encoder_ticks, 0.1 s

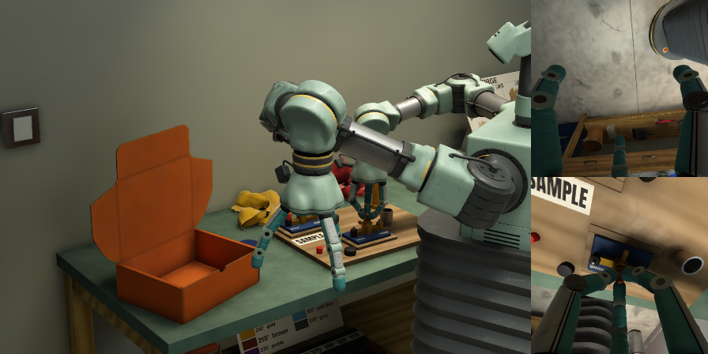R joints 92 45 -99 111 -122 98 -18, 463 -212 85, 0 0 -100, -58 -82 0, 7, tips 0 -11 146, 10 5 146, -10 6 146. L joints 113 20 62 105 18 128 91, 183 581 334, 0 0 -100, 0 -100 0, 142, tips 0 82 147, 71 -41 147, -71 -41 147. Torso joints 393. Base. Camera -419 1669 913, 50 -80 -33, -85 -53 0
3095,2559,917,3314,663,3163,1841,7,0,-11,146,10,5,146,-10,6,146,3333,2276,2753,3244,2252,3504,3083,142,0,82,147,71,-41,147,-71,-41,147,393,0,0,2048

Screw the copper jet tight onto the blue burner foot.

3054,2562,974,3315,622,3214,2210,0,0,0,140,-6,-3,136,5,-3,137,3333,2276,2753,3244,2253,3504,3083,142,0,82,147,71,-41,147,-71,-41,147,393,0,0,2048
